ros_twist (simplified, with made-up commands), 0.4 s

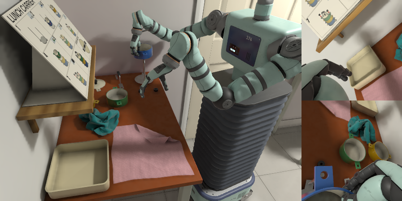R 426 -456 214, -28 -16 -95, 81 48 -32, 0, tips 12 34 104, 20 44 105, 4 47 105. L 554 79 306, 1 0 -100, -100 0 -1, 81, tips 13 10 103, 18 -89 104, 3 -90 105. Base. Camera 831 684 753, -32 -74 -59, -92 39 1

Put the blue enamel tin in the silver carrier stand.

right_twist: {linear: {x: 0.001, y: 0.001, z: -0.018}, angular: {x: 0.00, y: 0.00, z: 0.00}}
right_gripper: {position: 0.000}
right_thumb: {thumb_x: 0.000, thumb_y: 0.000, thumb_z: 0.000}
right_index: {index_x: 0.000, index_y: 0.000, index_z: 0.000}
right_middle: {middle_x: 0.000, middle_y: 0.000, middle_z: 0.000}
left_twist: {linear: {x: 0.001, y: 0.001, z: 0.000}, angular: {x: 0.00, y: 0.00, z: 0.00}}
left_gripper: {position: 0.081}
left_thumb: {thumb_x: 0.000, thumb_y: 0.000, thumb_z: 0.000}
left_index: {index_x: 0.000, index_y: 0.000, index_z: 0.000}
left_middle: {middle_x: 0.000, middle_y: 0.000, middle_z: 0.000}
cmd_vel: {linear: {x: 0.000, y: 0.000}, angular: {z: 0.000}}
